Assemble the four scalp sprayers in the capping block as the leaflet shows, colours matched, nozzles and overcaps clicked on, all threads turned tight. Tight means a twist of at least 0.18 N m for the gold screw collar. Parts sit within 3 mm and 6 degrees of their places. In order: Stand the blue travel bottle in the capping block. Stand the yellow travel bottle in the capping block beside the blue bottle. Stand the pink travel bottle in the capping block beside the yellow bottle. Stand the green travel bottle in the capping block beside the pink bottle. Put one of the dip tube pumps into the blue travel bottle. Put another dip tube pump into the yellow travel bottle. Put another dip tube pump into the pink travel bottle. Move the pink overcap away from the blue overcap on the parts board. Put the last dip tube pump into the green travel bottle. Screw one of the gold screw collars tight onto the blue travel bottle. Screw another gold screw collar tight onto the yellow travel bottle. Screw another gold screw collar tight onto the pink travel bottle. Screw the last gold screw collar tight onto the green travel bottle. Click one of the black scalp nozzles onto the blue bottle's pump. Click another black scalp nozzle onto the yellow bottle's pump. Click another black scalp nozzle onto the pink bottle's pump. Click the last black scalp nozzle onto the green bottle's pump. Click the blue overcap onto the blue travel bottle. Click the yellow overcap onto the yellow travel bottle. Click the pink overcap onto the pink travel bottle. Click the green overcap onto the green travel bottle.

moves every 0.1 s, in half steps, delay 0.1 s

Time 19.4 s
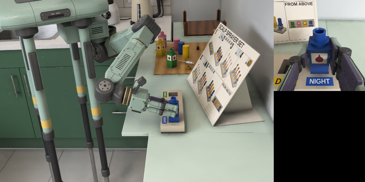C527 R519657519595529492492499400035e501606598

R499522502
hold
R502504501
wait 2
R502504501502498501518
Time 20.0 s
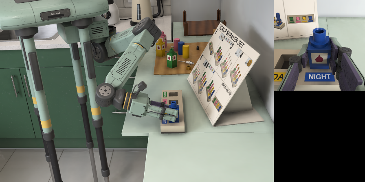C527 R519659519595529492492499400035e501608597

hold
hold
hold
hold
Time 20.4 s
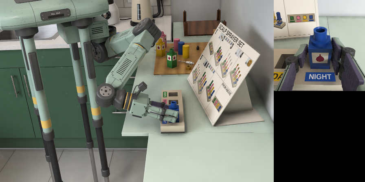C527 R519660519595530493493500400052e501608597

hold
hold
hold
R500474500e495482506
R499444502e492466514
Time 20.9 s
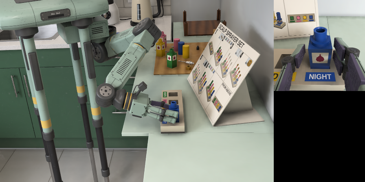C527 R519659519595530493493500400054e501607597

R500420510499500502500
R501416521498500503500e516468538
R504422544495498509500e539482551
R506432566492496514500e550486565
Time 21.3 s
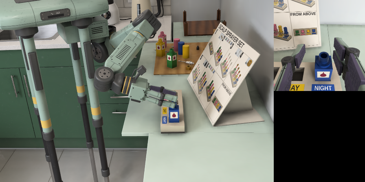C527 R519642524594533493493498400054e504600605

R510454587488494518500
R510478600487492520500
R510492610487492523500
R509500611487490523500
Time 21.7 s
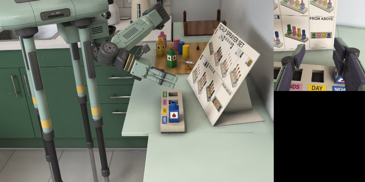C527 R521635541590544493497489401054e512597618

R509504611487490523500e540498601
R508504609490488523500
R508504609490488523500
R510504610489488524500e526514612
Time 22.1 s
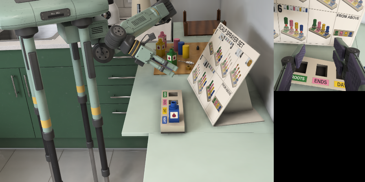C527 R522635563582557493505480402054e522597640

R510504613489486524500e518514619
R507504610491486524500e516526612
R507504610491486524500e504524621
R509504614490486525500e487518630
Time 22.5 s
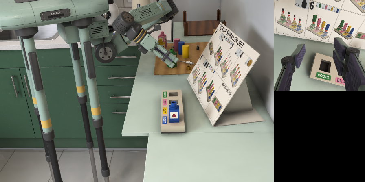C527 R524636589571571494518473405054e526602670

R507504613491486524500e477518632
R507504610493486525500e463518631
R509504611493484525500e448520633
R509502611493484525500e433518630
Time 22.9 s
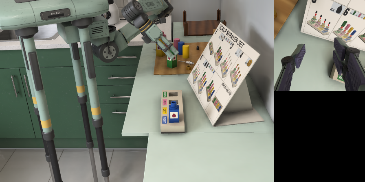C527 R526636610560580495530471409054e522605692

R507502610494484523500e421516626
R507502610494484523500e412518614
R506502612494484523500e403520607
R506502609494484523500e398516590
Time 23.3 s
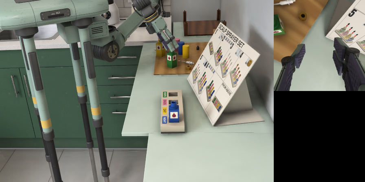C527 R527637636544589496546473415054e501611724

R503502609497484523500e396512576
R499502611497484523500e391508564
R494502607497484523500e402510550
R491500611497482523500e398504539
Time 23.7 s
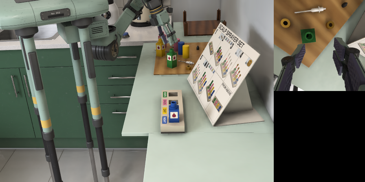C527 R527637659529596497559479422054e479614738

R487500610500482523500e396492528
R484500610500482523500e401488519
R481500608500484523500e410484510
R480502606501484521500e419486505
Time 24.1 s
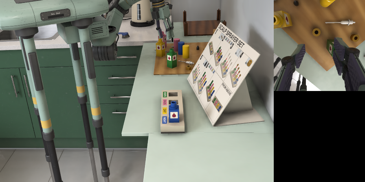C527 R524637679516599498570488430054e463613742

R478504602502484520500e435492502
R480510596502484520500e438482494
R486526566502490514500e455488495
R494538531e477502500
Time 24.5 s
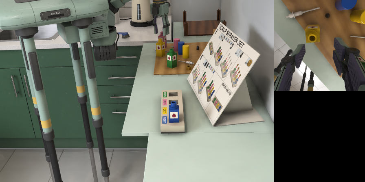C527 R520640701501600499578499438054e446610742

R499528507502498501500
R502512501
hold
hold
R499518502
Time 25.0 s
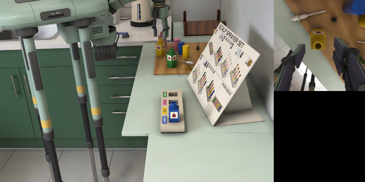C527 R520643702500600499579500439054e445611743

R497540500502498501500
R497556500
R500558500e490524510
R500552500
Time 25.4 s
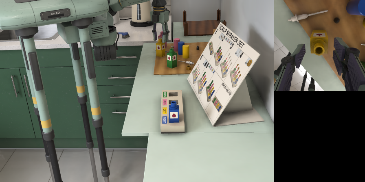C527 R519652702499600500580501439054e444616745

R500540500
R500530500
R500524500
hold
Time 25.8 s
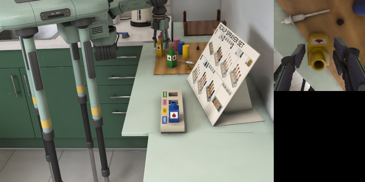C527 R519660702499600500579501439054e444620746

R500504500
hold
R500500500500500497460
R500500500500500497460
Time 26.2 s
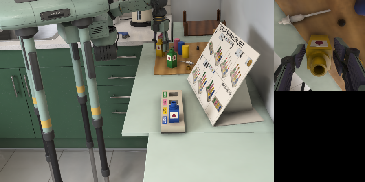C527 R519661702500600500580500439054e443620746

R500500500500500500460
R500500500502500501460
R500500500500500500460
R500500500500500500464
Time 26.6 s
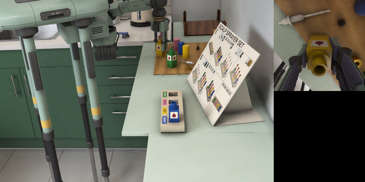C527 R519661702500600500580500439036e443621746

hold
hold
hold
hold
